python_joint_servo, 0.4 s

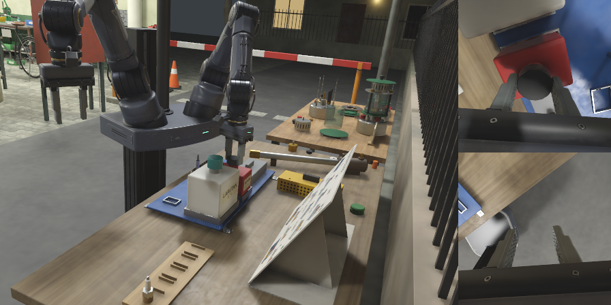R joints 38 12 -3 82 -15 73 -28, 351 -540 336, 0 0 -100, -17 -99 0, 48. L joints -36 57 -5 89 -17 47 -46, 450 -56 147, 0 0 -100, -100 4 0, 44. Torso joints 581. Base. Camera 1231 -898 592, -65 68 -35, 70 71 7
right.servo_j([0.659, 0.201, -0.055, 1.434, -0.260, 1.281, -0.493])
right.gripper.move(0.048)
left.servo_j([-0.632, 0.989, -0.095, 1.547, -0.296, 0.822, -0.812])
left.gripper.move(0.044)
torso.move(0.581)
base.move(0.000, 0.000, 0.000)

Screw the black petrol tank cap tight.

right.servo_j([0.659, 0.199, -0.055, 1.433, -0.260, 1.283, -0.493])
left.servo_j([-0.497, 0.992, 0.105, 1.544, -0.508, 0.872, -1.567])
left.gripper.move(0.035)
